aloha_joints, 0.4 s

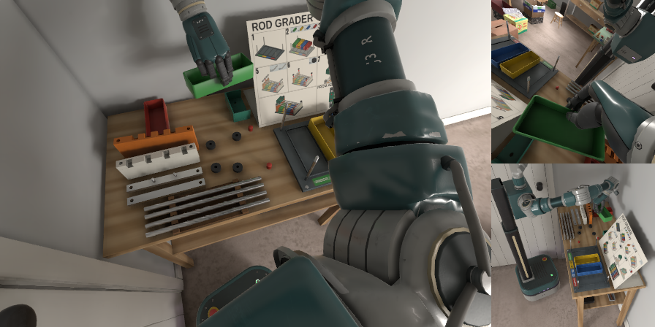R joints 113 30 -126 65 -48 113 36, 531 -240 214, -1 -15 -99, -99 12 0, 0, tips 15 40 124, 24 52 126, 7 53 125, -10 42 56, -22 42 51. Torso joints 636. Base. Head -32 59. Camera 112 -40 562, 44 -27 -86, -53 -85 0
[1.973, 0.529, -2.204, 1.133, -0.841, 1.978, 0.634, 0.00, 0.015, 0.040, 0.124, 0.024, 0.052, 0.126, 0.007, 0.053, 0.125, -0.010, 0.042, 0.056, -0.022, 0.042, 0.051, 0.636, 0.000, 0.000, 0.000, -0.559, 1.022]

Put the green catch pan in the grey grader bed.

[2.028, 0.695, -2.219, 1.263, -0.738, 1.893, 0.911, 0.00, 0.018, 0.058, 0.118, 0.021, 0.042, 0.122, 0.006, 0.046, 0.121, -0.011, 0.042, 0.056, -0.022, 0.042, 0.051, 0.636, 0.000, 0.000, 0.000, -0.559, 1.022]
